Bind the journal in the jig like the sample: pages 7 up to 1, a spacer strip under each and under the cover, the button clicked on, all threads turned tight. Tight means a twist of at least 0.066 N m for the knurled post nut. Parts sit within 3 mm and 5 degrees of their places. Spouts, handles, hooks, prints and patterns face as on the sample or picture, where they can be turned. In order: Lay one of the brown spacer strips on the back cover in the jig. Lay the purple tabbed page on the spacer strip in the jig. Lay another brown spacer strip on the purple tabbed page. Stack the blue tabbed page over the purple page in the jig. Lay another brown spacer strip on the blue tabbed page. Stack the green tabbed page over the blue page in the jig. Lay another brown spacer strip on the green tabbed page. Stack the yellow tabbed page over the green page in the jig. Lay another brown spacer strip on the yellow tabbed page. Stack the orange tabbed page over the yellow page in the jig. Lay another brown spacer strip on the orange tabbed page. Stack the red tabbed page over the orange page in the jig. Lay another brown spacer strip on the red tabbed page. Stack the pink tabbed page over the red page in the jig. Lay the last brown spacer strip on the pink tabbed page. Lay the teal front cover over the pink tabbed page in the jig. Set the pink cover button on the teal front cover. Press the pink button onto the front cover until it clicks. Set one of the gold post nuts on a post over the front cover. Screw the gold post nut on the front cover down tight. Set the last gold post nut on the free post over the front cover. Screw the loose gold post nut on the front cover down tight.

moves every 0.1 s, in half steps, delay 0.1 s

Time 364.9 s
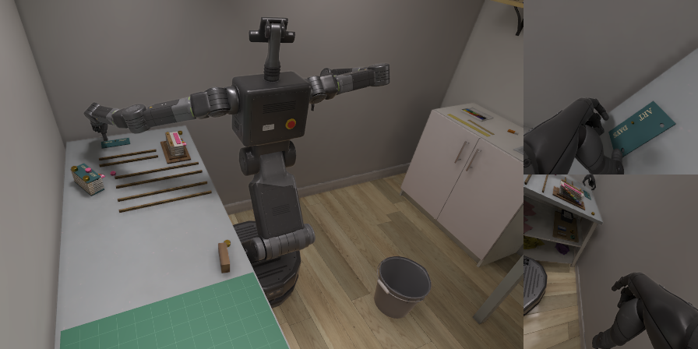C536 R572704693500600500404500529059t515496624i515597625m506543574r490540566l478539559e643630634 L316729627499600503539503408037t515489612i515418613m506457574r490459566l478461559e385663560

hold
L509498504t500502503i500498504
L518498509t500503505i500497505
L535500515
L548502521
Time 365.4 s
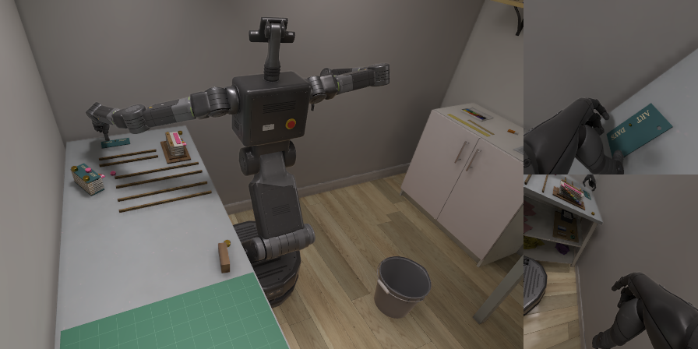C536 R572704693500600500404500529059t515496624i515597625m506543574r490540566l478539559e643630634 L320729628498600503539503408041t515491616i515415617m506457574r490459566l478461559e385662557

L551510522501498498500
L542518520
L525530512
L510538507
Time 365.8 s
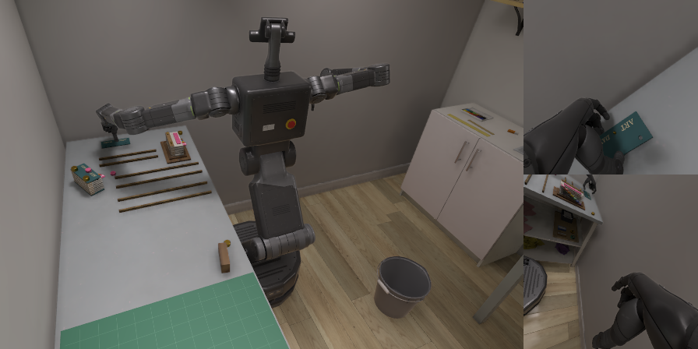C536 R572704693500600500404500529059t515496624i515597625m506543574r490540566l478539559e643630634 L328732632499600503540503408041t516492617i515414618m506457574r490459566l478461559e386661553

L502542501
L500536500e503514512
L500524500e503508508
L502516501t499500500e501506507
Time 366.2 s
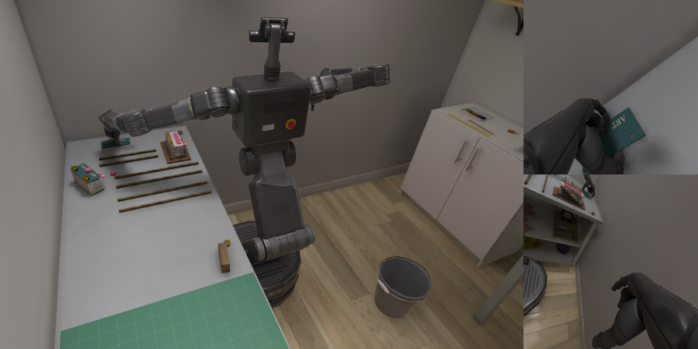C536 R573704693500600500404500529059t515496624i515597625m506543574r490540566l478539559e643630634 L328738632499600503540503408041t516492617i515415618m506457574r490459566l478461559e386664555

Lt499495492i500505492
L499516502t500496500i500504500
Lt500494500i500506500m500500497r500500497l501500498
Lt500494499i500505499
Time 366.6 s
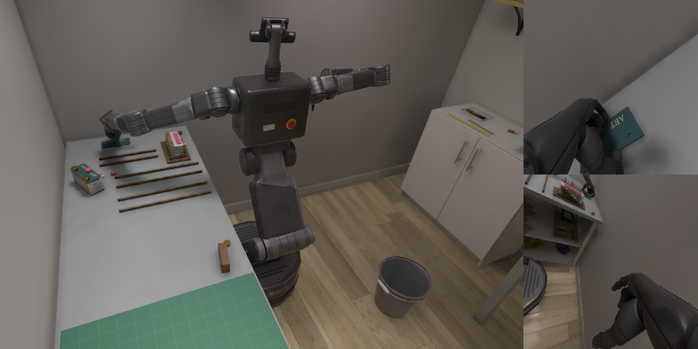C536 R573704693500600500404500529059t515496624i515597625m506543574r490540566l478539559e643630634 L328739632499600503540503408036t516489614i515419616m506457573r490459565l478461559e386665556

L500508500m500500497l501499497
L500502500m500500497r499500497
L500490500m500500497l500500498
L500476500t500497500m500500497r500500497l500500498
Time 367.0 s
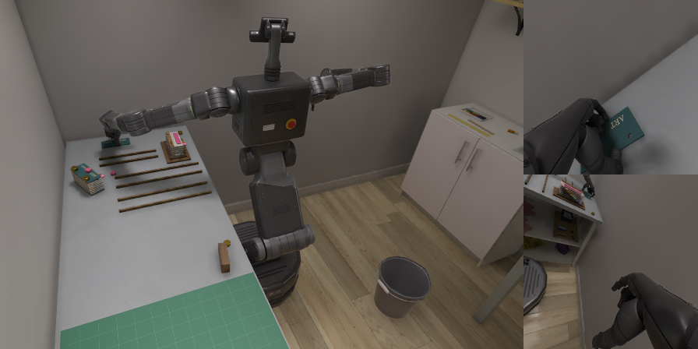C536 R572704693500600500404500529059t515496624i515597625m506543574r490540566l478539559e643630634 L328739632499600503540503408034t515487612i515420613m506457569r490459561l479460556e386664556

L499462502m500500497r500499497l500500498
L501458503
L500464500m500499498r500499498l500499498
L500476500
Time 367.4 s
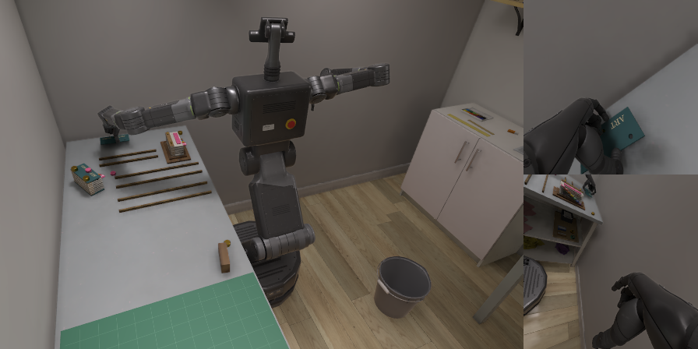C536 R572704693500600500404500529059t515496624i515597625m506543574r490540566l478539559e643630634 L328732632499600503540503408034t515487612i515420613m506456566r490459558l478460553e385661553

L500486500
hold
hold
hold
L510486498500506500500
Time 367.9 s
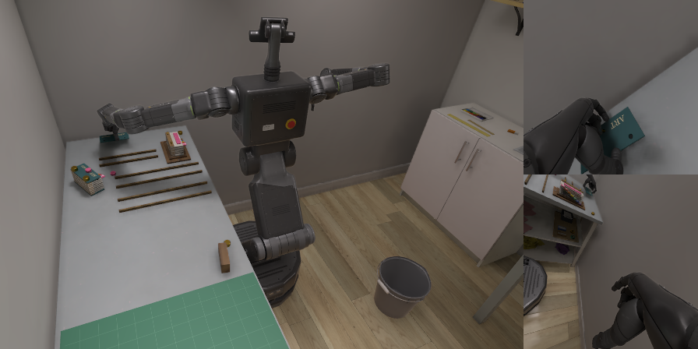C536 R572704693500600500404500529059t515496624i515597625m506543574r490540566l478539559e643630634 L328731632499600503540503408035t515487612i515420613m506456565r490458558l478459553e385660553

L524472496500514500500
L544448492500526500500
L566430487500538500500
L588426482498552499500
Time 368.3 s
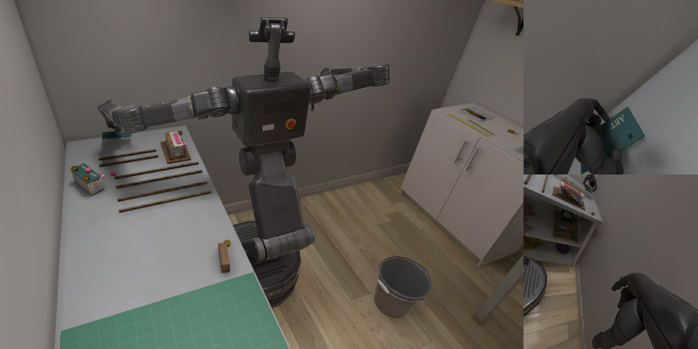C536 R572704693500600500404500529059t515496624i515597625m506543574r490540566l478539559e643630634 L336722630499600503524503403035t515487612i515420613m506456565r490458558l478459553e385654546

L605438479499562497500
L614460479497566496500
L617480478499568497500
L617494478497568496500
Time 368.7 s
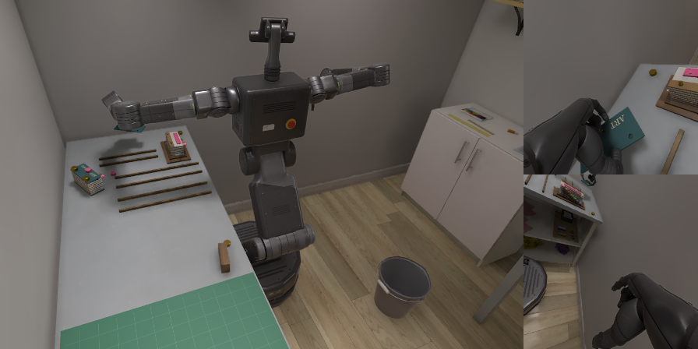C536 R572704693500600500404500529059t515496624i515597625m506543574r490540566l478539559e643630634 L358713626501600502480502402035t515487612i515420613m506456565r490458558l478459553e386646537

L617498478497568496500
L616500480496568498500
L617500478498570499500
L614500479498568499500
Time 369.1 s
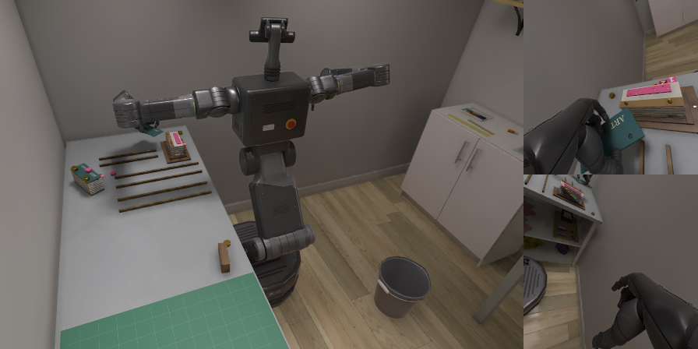C536 R572704693500600500404500529059t515496624i515597625m506543574r490540566l478539559e643630634 L382713621502600500437501422035t515487612i515420613m506456565r490458558l478459553e387644535

L610500479496566498500
L600502481496558498500
L580502485498548499500
L553504490498532499500
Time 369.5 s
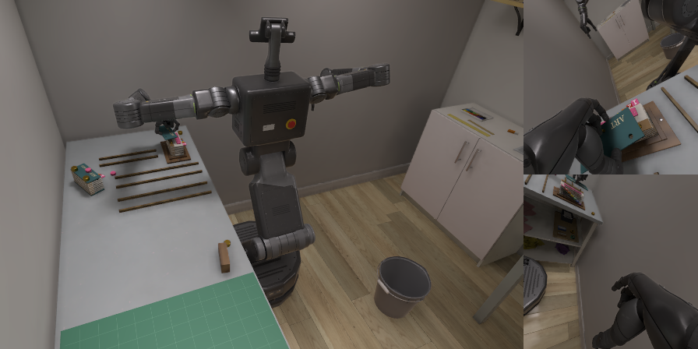C536 R572704693500600500404500529059t515496624i515597625m506543574r490540566l478539559e643630634 L402713617501600498412499453035t515487612i515420613m506456565r490458558l478459553e387646536

L533508496498520499500
L516510499
L504512500
L499510502
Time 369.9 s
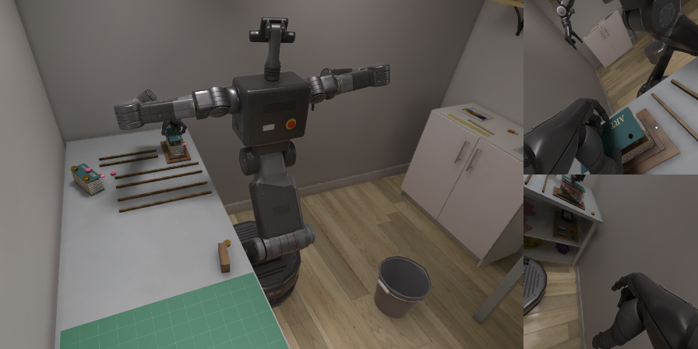C536 R572704693500600500404500529059t515496624i515597625m506543574r490540566l478539559e643630634 L406715616501600497408499461035t515487612i515420613m506456565r490458558l478459553e386647538

hold
L499502502
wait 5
L497498501
L496498500
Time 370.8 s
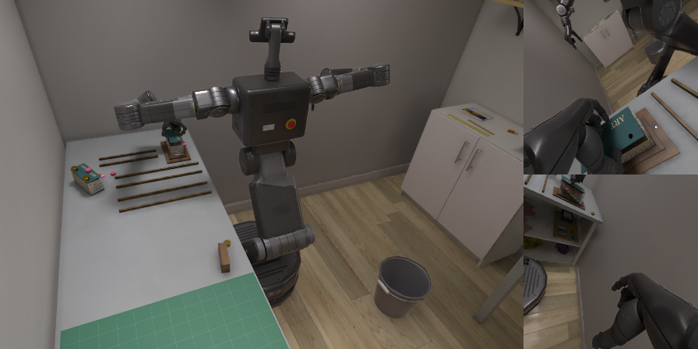C536 R572704693500600500404500529059t515496624i515597625m506543574r490540566l478539559e643630634 L406716616501600497408499461035t515487612i515420613m506456565r490458558l478459553e386648538

L496498500498500499500
L496500500
L497504501
L500506500
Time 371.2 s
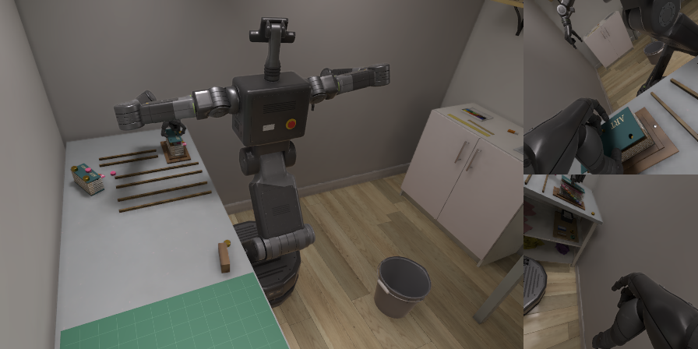C536 R572704693500600500404500529059t515496624i515597625m506543574r490540566l478539559e643630634 L405716616501600496408499461035t515487612i515420613m506456565r490458558l478459553e386648538

L504508502
L504508502
L502506501
L500504500
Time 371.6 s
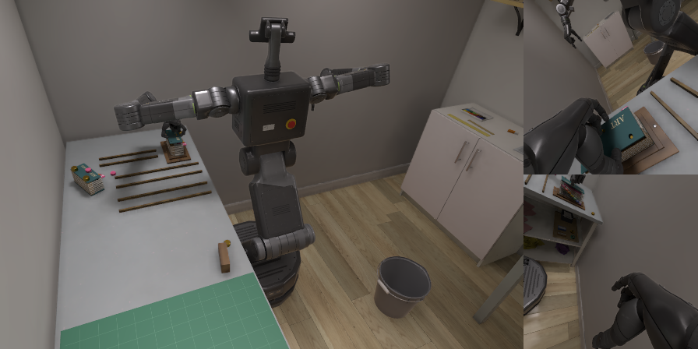C536 R572704693500600500404500529059t515496624i515597625m506543574r490540566l478539559e643630634 L406718616501600496408500461035t515487612i515420613m506456565r490458558l478459553e386649538

L496502498
L496502500
L497502501
L501504503
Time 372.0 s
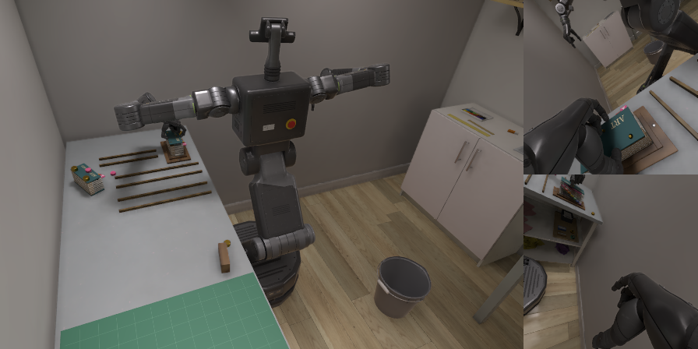C536 R572704693500600500404500529059t515496624i515597625m506543574r490540566l478539559e643630634 L405718616501600496408500461035t515487612i515420613m506456565r490458558l478459553e386649538

L501504503
L499504502
hold
hold
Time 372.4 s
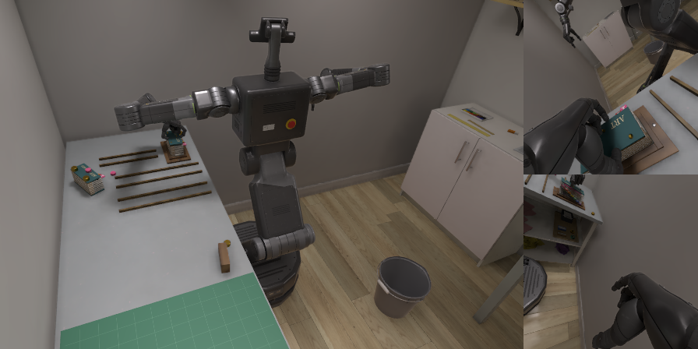C536 R572704693500600500404500529059t515496624i515597625m506543574r490540566l478539559e643630634 L405719616501600496408500461035t515487612i515420613m506456565r490458558l478459553e386649539

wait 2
Lt501496499m500500499r500499499
L499500502
Lt500497499i500502500
L502498501t499499500i500501500r500501500
